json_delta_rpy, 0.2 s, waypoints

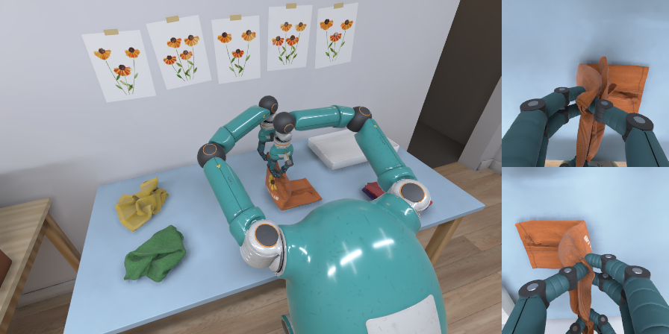R 424 46 197, 14 0 -99, 0 100 0, 0, tips 0 -5 142, 12 7 144, -12 4 144. L 541 42 195, 1 -1 -100, -1 -100 1, 0, tips 0 7 142, 12 -8 145, -12 -8 144. Base. Camera -324 360 843, 77 -21 -60, -30 -95 -6

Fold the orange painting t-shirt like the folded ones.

{"right": {"position": {"x": -0.2, "y": 21.1, "z": 1.0}, "rotation": {"roll": 0.1, "pitch": -0.1, "yaw": 0.0}, "thumb": {"thumb_x": 0.0, "thumb_y": 23.4, "thumb_z": -15.4}, "index": {"index_x": 0.0, "index_y": -20.6, "index_z": -10.3}, "middle": {"middle_x": 0.0, "middle_y": -17.3, "middle_z": -9.4}}, "left": {"position": {"x": 1.1, "y": 21.4, "z": 1.0}, "rotation": {"roll": 0.0, "pitch": 0.1, "yaw": 0.0}, "thumb": {"thumb_x": 0.0, "thumb_y": -24.8, "thumb_z": -15.8}, "index": {"index_x": 0.0, "index_y": 22.0, "index_z": -11.6}, "middle": {"middle_x": 0.0, "middle_y": 20.8, "middle_z": -10.5}}}
